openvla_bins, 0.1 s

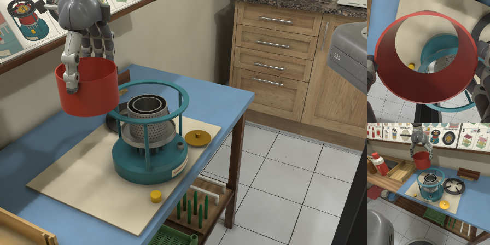R -228 -130 875, -5 83 56, 18 -54 82, 136, tips 0 -84 176, 30 69 178, 0 75 178, -30 68 178. Base. Camera 716, 0 -83 -56

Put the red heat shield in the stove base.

144 124 134 128 128 128 203 128 128 128 128 128 128 128 128 128 128 128 128 128 128 128
